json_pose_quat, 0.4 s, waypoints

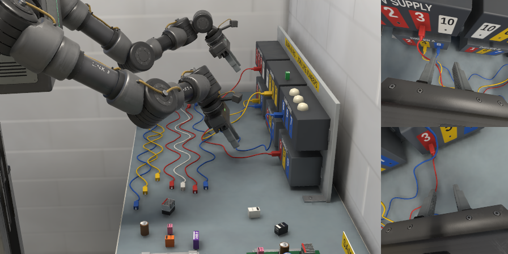R 634 60 98, 50 -3 -86, -19 -98 -8, 37. L 717 450 210, 59 -10 -80, -19 -98 -2, 37. Base. Camera 331 -1410 813, 10 91 -41, 99 -12 -2
{"right": {"position": [0.634, 0.060, 0.098], "rotation": [0.011, -0.960, 0.104, -0.260], "gripper": 0.037}, "left": {"position": [0.717, 0.450, 0.210], "rotation": [0.019, 0.945, -0.095, 0.313], "gripper": 0.037}, "base": [0.000, 0.000, 0.000]}

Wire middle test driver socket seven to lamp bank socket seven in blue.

{"right": {"position": [0.628, 0.058, 0.102], "rotation": [0.012, -0.959, 0.104, -0.263]}, "left": {"position": [0.711, 0.448, 0.216], "rotation": [0.018, 0.944, -0.096, 0.316]}, "base": [-0.001, 0.000, 0.000]}
